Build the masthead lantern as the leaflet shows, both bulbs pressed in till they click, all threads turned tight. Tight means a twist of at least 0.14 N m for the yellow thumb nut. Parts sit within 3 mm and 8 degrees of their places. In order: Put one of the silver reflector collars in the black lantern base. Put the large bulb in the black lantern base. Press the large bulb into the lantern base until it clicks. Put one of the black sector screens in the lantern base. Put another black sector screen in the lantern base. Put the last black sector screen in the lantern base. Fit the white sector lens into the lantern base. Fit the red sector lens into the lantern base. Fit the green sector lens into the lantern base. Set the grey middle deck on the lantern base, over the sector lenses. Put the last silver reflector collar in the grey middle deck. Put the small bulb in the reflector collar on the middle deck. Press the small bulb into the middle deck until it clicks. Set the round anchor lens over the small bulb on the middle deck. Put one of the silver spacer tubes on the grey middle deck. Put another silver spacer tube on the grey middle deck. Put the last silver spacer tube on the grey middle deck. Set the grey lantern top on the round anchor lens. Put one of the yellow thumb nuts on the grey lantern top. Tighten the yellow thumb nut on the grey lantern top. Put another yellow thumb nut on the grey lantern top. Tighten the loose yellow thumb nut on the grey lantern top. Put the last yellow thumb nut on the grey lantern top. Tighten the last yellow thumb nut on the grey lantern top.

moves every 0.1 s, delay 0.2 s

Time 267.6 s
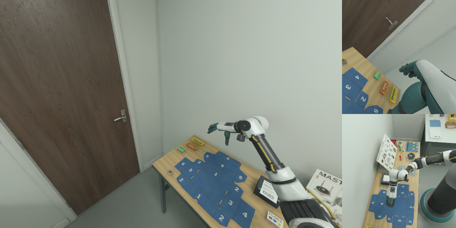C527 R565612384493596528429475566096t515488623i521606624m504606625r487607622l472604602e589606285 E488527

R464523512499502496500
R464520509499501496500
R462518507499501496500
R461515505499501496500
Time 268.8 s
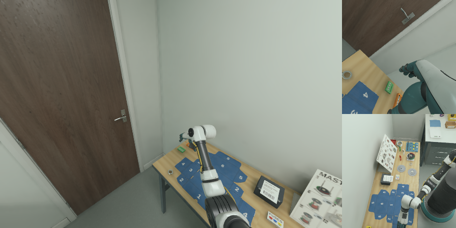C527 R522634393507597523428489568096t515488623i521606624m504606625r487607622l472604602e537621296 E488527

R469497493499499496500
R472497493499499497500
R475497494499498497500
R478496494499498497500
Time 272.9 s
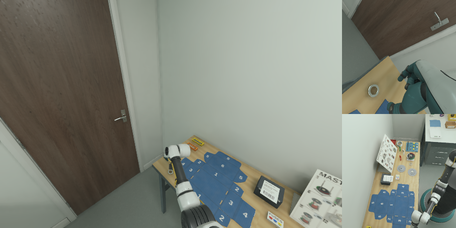C527 R496671389515597521417501555028t515516624i515573625m506543574r490540565l479539559e518624289 E488527

R500511499
R499501499
hold
hold
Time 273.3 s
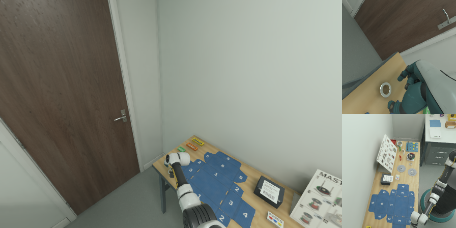C527 R496684389514597522416500554032t515514624i515579626m506543574r490540566l478539560e519624289 E488527

R498505501
R497512504
R497518504
R498520503
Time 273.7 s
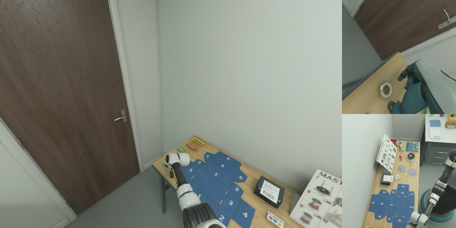C527 R496686389514597522416500554033t515514624i515580626m506543575r490540566l478539560e519623290 E488527

R498519500
R499515500
R499509498
hold
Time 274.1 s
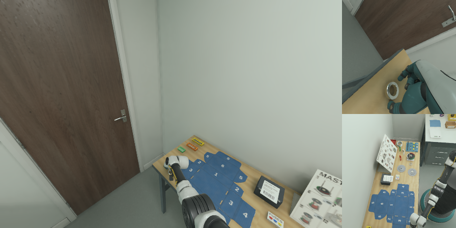C527 R495694390514597522416500554033t515514624i515580626m506543575r490540566l478539560e519619295 E488527

hold
Rt500506500i500495500
hold
Ri500495500
Rt500504500i500495500
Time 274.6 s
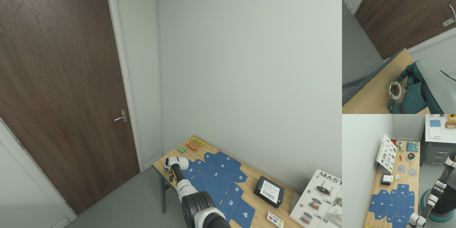C527 R495696391514596522416500554032t515514624i515579626m506543575r490540566l478539560e519617297 E488527

Rt500504500i500494500
Rt500504500i500494500
Rt500504500i500494500
Rt500504500i500493500
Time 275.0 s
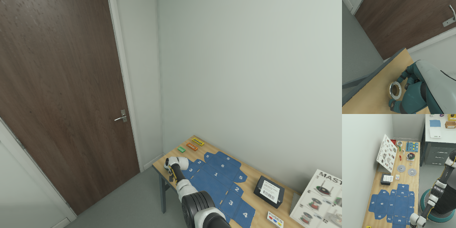C527 R495695391514596522416500554025t514519624i515574626m506543574r490540566l478539560e519617297 E488527

Rt501501500i501496499
Rt501506499i501492498m500500499r500500499l501500499
Rt502511498i502488497m500500497r500500497l501500497
Rt502514497i502486497
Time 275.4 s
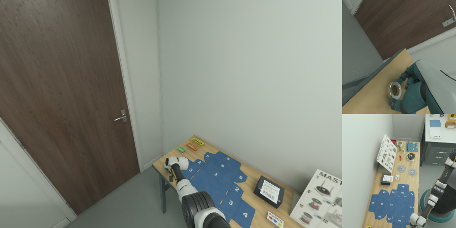C527 R495695391514596523416499554022t514521625i515571626m506543574r490540566l478539560e519617297 E488527

R500498498m500500497r500500497l501500497
R499488499m500500497r500500497l501500497
R499477499t501511498i501488497m500500497r500500497
R499468499t500507499i500492499m500500497r500500497l500500498
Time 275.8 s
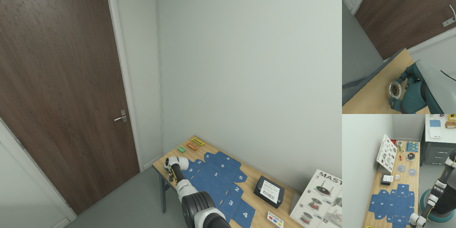C527 R495695390514597522416500554020t515522624i515570625m506543571r490540562l479539556e519617296 E488527

R499468498t500505499i500493499m500500497l500501498
R499478499m500500497r500501498
Rm500501498l500501499
Rt500507499r499502500
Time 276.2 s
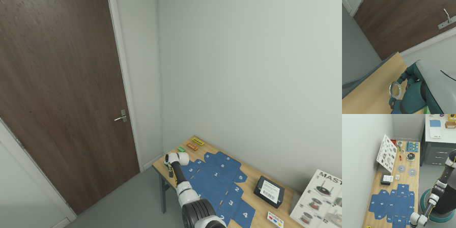C527 R495684391514596522416499554021t515521624i515570626m506543567r490540559l479540553e519621292 E488527

hold
R500498499
B499499499
B495497495
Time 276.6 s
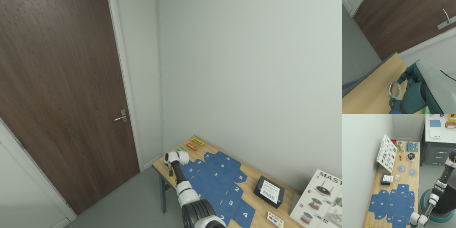C527 R495684391514597522416500554022t515521624i514570626m506544565r490542559l479540553e519621292 E488527

B488494490
B482490485
B476487481
B470484476
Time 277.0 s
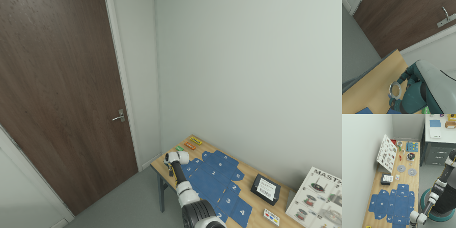C527 R496684390514597522416500554022t515521624i514570626m506544565r490542559l479540553e519622291 E488527

B465482472
B461479467
B458478465
B454476462
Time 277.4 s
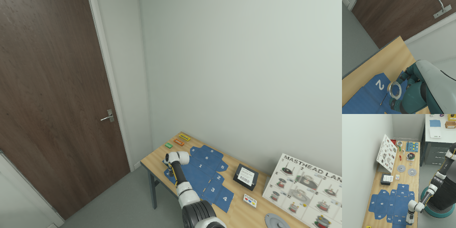C527 R496684390514597522416500554022t515521624i514570626m506544565r490542559l479540553e517622293 E488527

B452475460
B450475459
B448474458
B448473457
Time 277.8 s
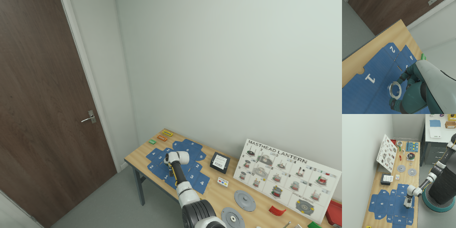C527 R495684390514597522416500554022t515521624i514570626m506544565r490542559l479540553e516622294 E488527

B450474458
B450475459
B452476461
B456477463
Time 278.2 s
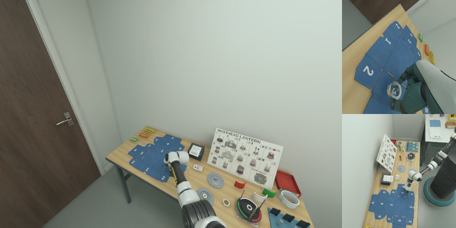C527 R495684391514597522416500554022t515521624i514570626m506544565r490542559l479540553e515622294 E488527

B459478466
B464481470
B468483474
B474486478
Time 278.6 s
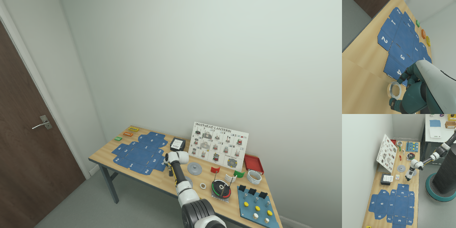C527 R495683391514597522416500554022t515521624i514570626m506544565r490542559l479540553e516621295 E488527

B479488482
B485492487
B491496493
hold
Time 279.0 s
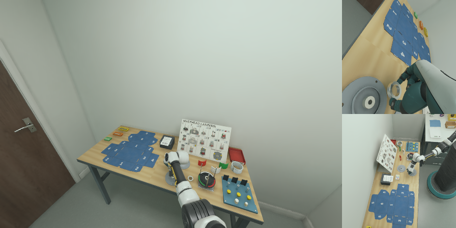C527 R495683391514597522416499554022t515521624i514570626m506544565r490542559l479540553e517621294 E488527

hold
hold
hold
hold
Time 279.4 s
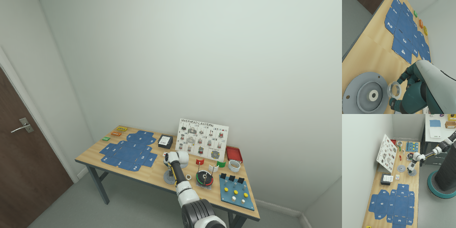C527 R495684391514597522416500554022t515521624i514570626m506544565r490542559l479540553e519621292 E488527

hold
hold
hold
hold
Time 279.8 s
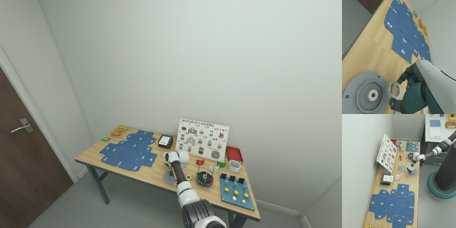C527 R495684391514597522416500554022t515521624i514570626m506544565r490542559l479540553e519622292 E488527

hold
hold
R502487498
R507475496
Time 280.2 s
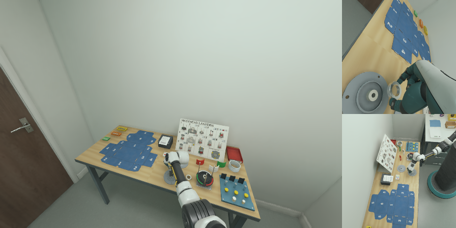C527 R495684391514597522416500554022t515521624i514570626m506544565r490542559l479540553e519622292 E488527

R520464493500499500500
R532460490500498500500
R544461487500497500500t500508499i502492499r500500499
R551465484499497500500t500510498i502491498l500501499
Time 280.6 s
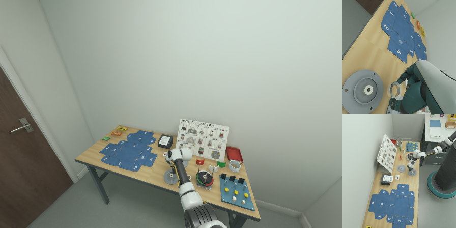C527 R501674389514596522415500553022t515521624i514570626m506544565r490542559l479540553e521624289 E488527

R556471483499497500500t500511498i502489497m500500499r500501498
R558474483500496500500t500512498i501488497m500501498l500501499
R558475482500496500500t501513497i501487497r500501498
R558475482499497500500t501514497l500500499
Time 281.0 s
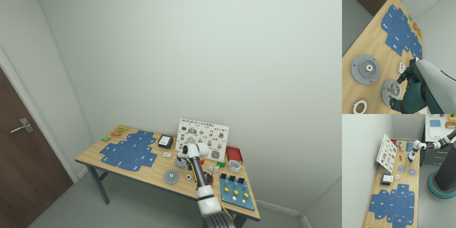C527 R521661383513596523413499550021t514521624i516570625m506544565r490542557l478541552e535629286 E488527

R556478483499497500500t502514497m500500499
R553483484499497500500
R544494486500497500500t502511498i502489498
R532506490500498500500t501507499i501492499
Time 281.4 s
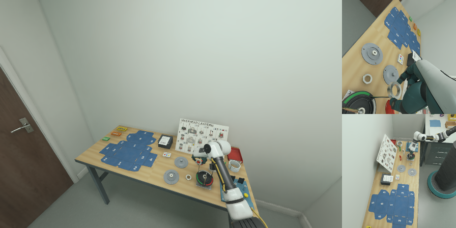C527 R544653377512597524411500545021t514522624i515570625m506545563r490543556l478541551e559629282 E488527

R517524494t501506499i501494499m500500501r500500501l501500501
R506538497m500499502
R500550499m500499503r500499502l501500502
R499552500
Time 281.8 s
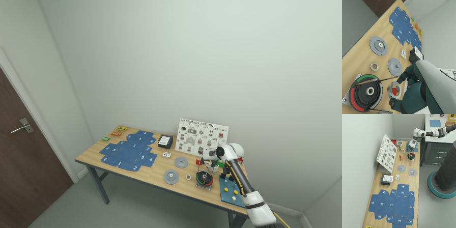C527 R555658374511597524410500543022t514521624i515571626m506545563r490543557l478541551e573626277 E488527

R499546499t501507499i501493498
R499534498t501508499i501491498
R499518499t501510499i501490498m500501499r500501499l500500499
R499505499t501507499i500494499
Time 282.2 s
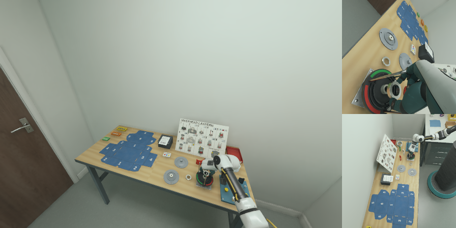C527 R555678373511597523410500543021t515521624i516570625m506544566r490542558l479541553e568629275 E488527

hold
Rm500499501r500499501l500500501
hold
R498497500
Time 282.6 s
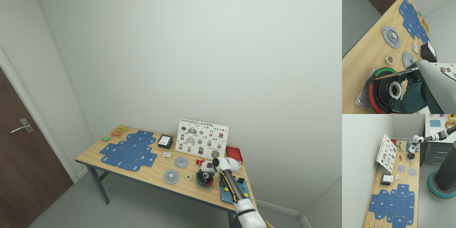C527 R555681373511597524410500543022t515521624i515570625m506545565r490543557l478541552e567630275 E488527

R496497500499500500500
R495497500
R497497500499500500500
hold
R499498499
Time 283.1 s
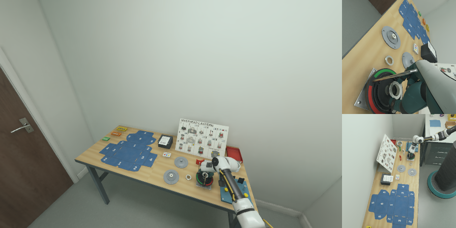C527 R554681374511597523410500543021t515521624i515570625m506544566r490542559l478541553e566630276 E488527

hold
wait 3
R500501499499500500500
R500503499
R499504499
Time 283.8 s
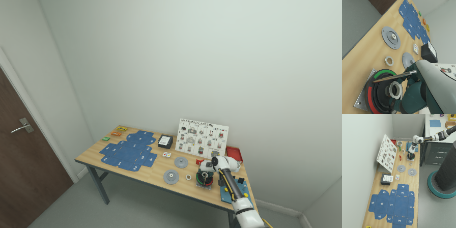C527 R554681374511597522410500543021t515521624i515570625m506544566r490542559l478541553e566630276 E488527

R499504499
R499504499
R500504499
R499504499
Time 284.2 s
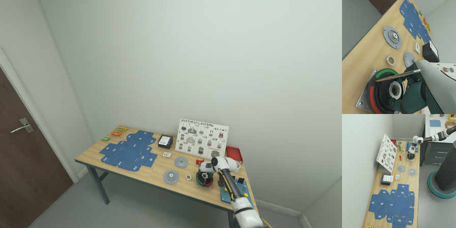C527 R554683374511597521410500543021t515521624i515570625m506544566r490542559l478541553e565630277 E488527

R499502499
hold
hold
Rt500505499i501495499
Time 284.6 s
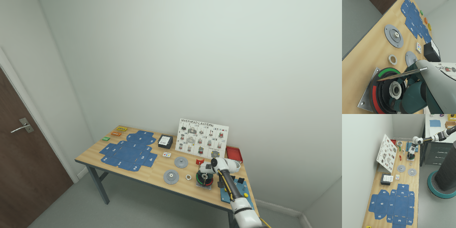C527 R554685374511597521410501543021t515521624i515570625m506544566r490542559l478541553e564630277 E488527

Rt500502500i500498500
Rt500499500i500501500
Rt500497500i500503500
Rt500496500i500504500
Ri500503500
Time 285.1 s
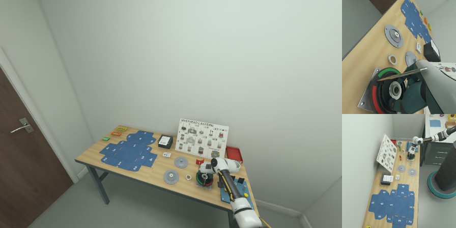C527 R554685374511597521410500543023t515520624i515572626m506544566r490542559l478541553e564630277 E488527

Rt500496500i500503500
Rt500495500i500504500
Ri500504500
Rt501494500i500505500
hold
Rt501493500
R500497499t500493501i499505501
R500487498t500492501i499506501
R502476497t500492501
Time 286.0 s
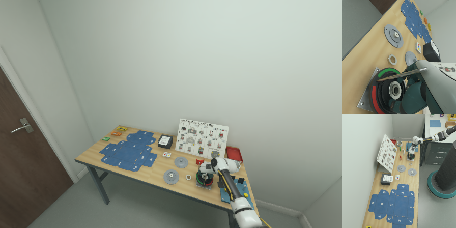C527 R554685374511597521410500543025t515519624i515574625m506544566r490542559l478541553e564630277 E488527

R507462493499500500500t500498500i500502500m500500501r500500501l500499501
R514454486498501501500t500504500i500498500m500500505r500500503
R526456476497503502500t500505500m500500506r500500504l500500503
R537465468496504503500t500504500i500497500m500500506l501499504
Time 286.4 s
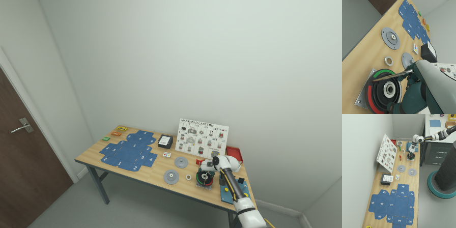C527 R555677372511597521410501543035t515511625i514579626m506544566r490542559l478541553e568629275 E488527

R544478462495504503500r500500502
R547489459494504503500r500500502l501499503
R547501458494504504500m500500501
R545510460494504504500r500500502
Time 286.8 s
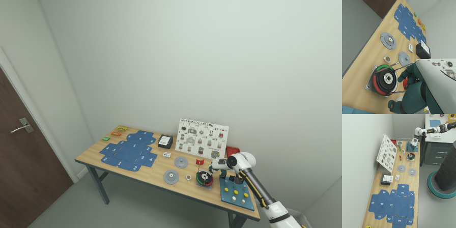C527 R568663361509598516412500547029t515516625i515577626m506544573r490542563l479540557e591620265 E488527

R537522468495503503500r500499501
R529532476496503502500
R517534485r500499501
R508529493
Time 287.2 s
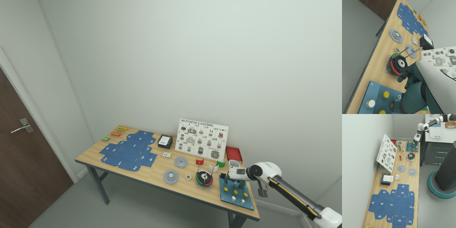C527 R585667346505600508414500552028t515517625i515576626m506544574r490541565l479539559e610598255 E488527

R501517497
hold
hold
hold
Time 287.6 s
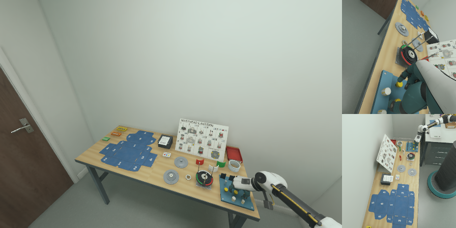C527 R590679341503600506415500553028t515517625i515576626m506544574r490540566l479539559e607604253 E488527

hold
hold
R498499501
hold
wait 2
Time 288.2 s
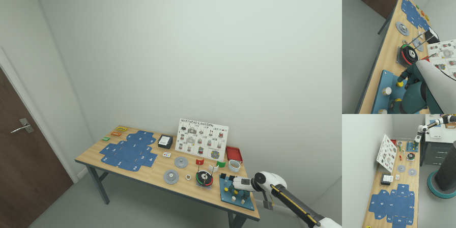C527 R590679342504600506415500553028t515517625i515576626m506544574r490540566l479539559e607605253 E488527

R498509500t500505500i501493500
R497520501
R497527501t500505500
R498525501t500501499i500497499
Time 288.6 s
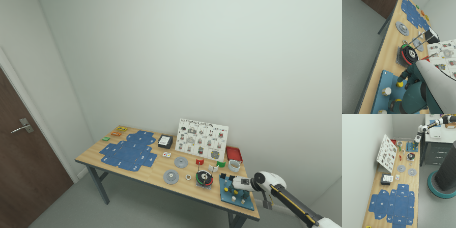C527 R590680342504600506415500553026t515518625i515575626m506544574r490540566l479539559e606606253 E488527

R498516500t500505499i500494499m500500499r500500499
Rt500502500i499500500m500500501r499500500
Rt500503500i500497500m499500500
Rt500500501i500503500m500500501
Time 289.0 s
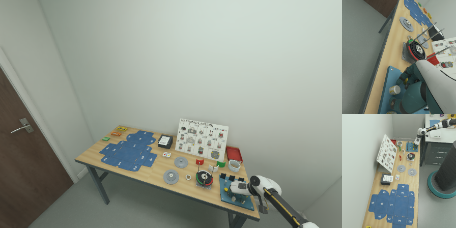C527 R590690342504600506415500553018t515523624i516568625m506544574r490540566l479539559e599615254 E488527

Ri500502500
Rt500505500i500496500r501500500
Rt500506500i500496500
Rt500506500i500495500
Rt500505500i500495500
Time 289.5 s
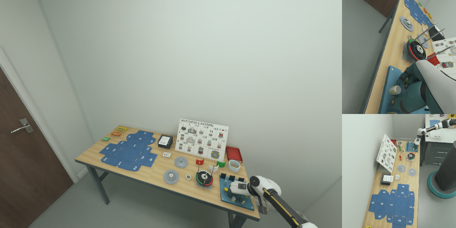C527 R590690342504600506415500553015t515525625i515568625m506544574r490540566l479539559e599615254 E488527

Rt500505500i500495500
Rt500501500i500499500
Rt500505498i501495498m500500499
Rt500509497i501491497m500500497r500500497l500500498
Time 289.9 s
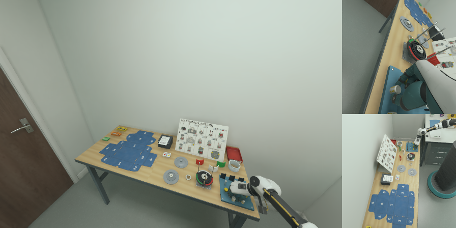C527 R590690342504600506415500553007t515531625i515562626m506544574r490540566l479539559e599615254 E488527

R499493500t500511497i501490497
R499483500m500500497r500500497l501500497
R496469502t501510497m500500497r500500497
R491454506m500500497l501501498
R482448514m500500497r500500497l500500498
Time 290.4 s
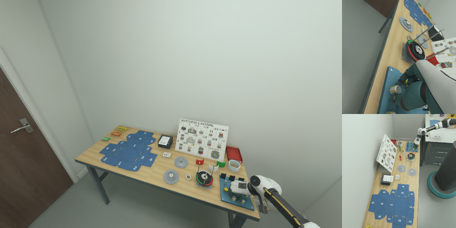C527 R590688342504600506415500553005t515533624i515562625m507544571r491540563l479539557e601613254 E488527

R471449524
R461460532m500500497r499500497l500500498
R454470539
R451484542m500500497r500501498l500501498
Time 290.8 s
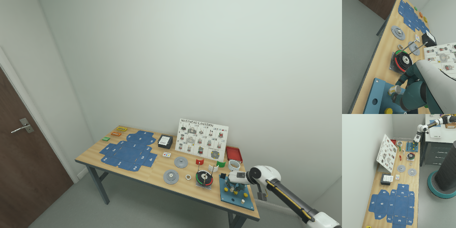C527 R583670348504600506415500553005t515533624i515562625m507544568r491540560l479540554e606605256 E488527

R449495544
R453508540m500501498r500501499
R461522532
R474531521m500501498r499501499l500501499
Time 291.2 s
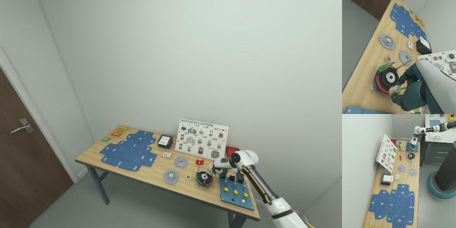C527 R565662364504600506415500553005t515533624i515562625m507544565r490541557l479541552e585621271 E488527

R486533510
R495524502
R499511499r500502499
hold
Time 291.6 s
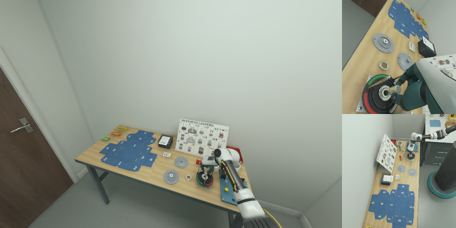C527 R554673373504600505415500553006t515533624i515562625m507545562r490542556l478541551e567626281 E488527

hold
hold
R500499499500500501500
R501499498500500502500
R502499498
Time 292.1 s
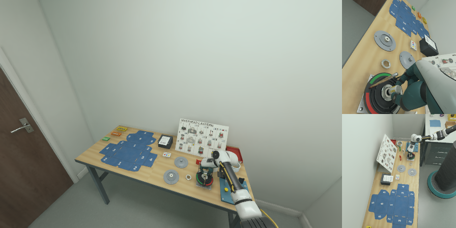C527 R554677374504600506415500553006t515533624i515562625m507545562r490543556l478542551e566627282 E488527

R501501498500500501500
R500503499
R499504499
R498504499
